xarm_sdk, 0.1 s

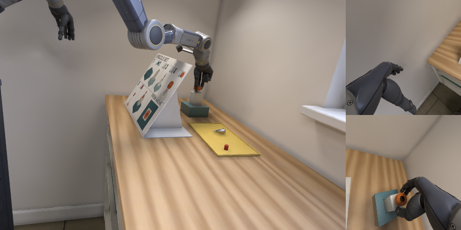R 673 -339 976, 0 0 -100, 100 5 0, 41, tips 15 19 124, 24 75 125, 6 74 125, -10 41 60, -22 40 54. L 386 199 1131, 0 0 -100, -91 -42 0, 96, tips 15 12 123, 21 -106 124, 4 -106 125, -13 -107 122, -28 -104 102. Base. Camera -421 -699 1184, 88 38 -30, 43 -90 12
right.set_servo_cartesian([673.3, -339.2, 976.2, -179.9, 0.1, 92.7])
right.set_gripper_position(363)
right.move_thumb(14.8, 18.8, 124.3)
right.move_index(23.6, 75.3, 125.4)
right.move_middle(6.4, 74.2, 124.6)
right.move_ring(-9.6, 40.5, 59.8)
right.move_little(-22.1, 40.3, 53.6)
left.set_servo_cartesian([386.1, 198.9, 1131.5, 179.8, -0.2, -65.2])
left.set_gripper_position(850)
left.move_thumb(15.1, 12.0, 123.1)
left.move_index(21.1, -105.7, 124.2)
left.move_middle(4.0, -106.2, 125.3)
left.move_ring(-12.5, -106.9, 121.5)
left.move_little(-28.1, -104.4, 102.2)
base.move(0.0, 0.0, 0.0)

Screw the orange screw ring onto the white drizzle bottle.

right.set_servo_cartesian([673.8, -339.2, 976.6, -179.8, 0.0, 71.4])
right.set_gripper_position(368)
right.move_thumb(14.9, 19.0, 124.3)
right.move_index(23.6, 75.0, 125.3)
right.move_middle(6.4, 75.2, 125.5)
right.move_ring(-9.7, 39.9, 64.9)
right.move_little(-21.1, 39.6, 58.0)
left.set_servo_cartesian([386.7, 198.9, 1131.3, 179.8, -0.2, -65.2])
base.move(0.1, 0.1, 0.0)
